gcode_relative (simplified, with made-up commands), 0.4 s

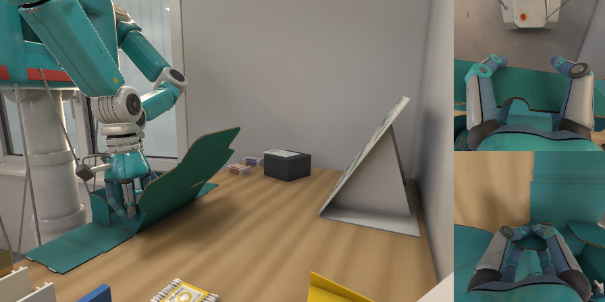R 393 -140 829, 7 -2 -100, -58 81 -5, 2, tips 0 -8 122, 8 0 123, 0 8 123, -8 0 123. L 301 -9 794, 3 0 -100, -70 72 -3, 89, tips 0 52 123, 52 0 123, 0 -51 123, -52 0 123. Base. Camera 747 -558 1057, -33 92 -20, 94 33 -2

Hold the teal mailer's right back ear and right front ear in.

T1 G91 G1 X-13.9 Y2.0 Z-2.7 A-3.0 B-16.4 C0.6 S0.0
T1 M100 (thumb) 0.0 3.8 -3.0
T1 M100 (index) -5.8 0.0 -5.0
T1 M100 (middle) 0.0 -6.5 -5.5
T1 M100 (ring) 6.7 0.0 -5.9
T2 G91 G1 X0.0 Y0.0 Z0.0 A0.0 B0.0 C0.0 S91.4
